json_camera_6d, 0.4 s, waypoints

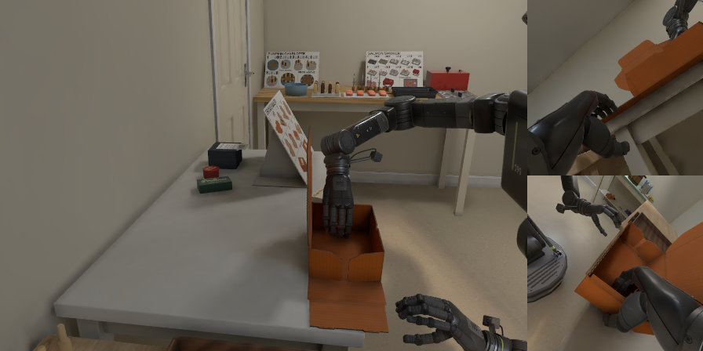R 208 137 1094, 2 92 39, -8 39 -92, 47, tips 15 16 124, 22 78 126, 4 78 125, -12 78 121, -27 81 110. L 287 296 833, -94 19 29, 28 92 28, 62, tips 15 -8 124, 21 -85 125, 4 -85 125, -13 -86 122, -28 -88 109. Base. Camera 1330, -1 -94 -35
{"right": {"position": [0.208, 0.137, 1.094], "rotation": [0.996, 0.018, -0.082, -0.083, 0.391, -0.917], "gripper": 0.047, "thumb": [0.015, 0.016, 0.124], "index": [0.022, 0.078, 0.126], "middle": [0.004, 0.078, 0.125], "ring": [-0.012, 0.078, 0.121], "little": [-0.027, 0.081, 0.110]}, "left": {"position": [0.287, 0.296, 0.833], "rotation": [0.213, -0.341, 0.916, 0.275, 0.920, 0.279], "gripper": 0.062, "thumb": [0.015, -0.008, 0.124], "index": [0.021, -0.085, 0.125], "middle": [0.004, -0.085, 0.125], "ring": [-0.013, -0.086, 0.122], "little": [-0.028, -0.088, 0.109]}, "base": [0.000, 0.000, 0.000]}

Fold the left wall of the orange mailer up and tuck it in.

{"right": {"position": [0.211, 0.148, 1.101], "rotation": [0.997, 0.014, -0.082, -0.080, 0.414, -0.907], "gripper": 0.050, "thumb": [0.015, 0.015, 0.124], "index": [0.021, 0.083, 0.126], "middle": [0.004, 0.078, 0.125], "ring": [-0.012, 0.078, 0.121], "little": [-0.027, 0.080, 0.109]}, "left": {"position": [0.251, 0.309, 0.858], "rotation": [0.174, -0.341, 0.924, 0.223, 0.927, 0.300], "gripper": 0.062, "thumb": [0.015, -0.008, 0.124], "index": [0.021, -0.085, 0.125], "middle": [0.004, -0.084, 0.125], "ring": [-0.013, -0.085, 0.122], "little": [-0.028, -0.088, 0.109]}, "base": [0.000, 0.000, 0.000]}
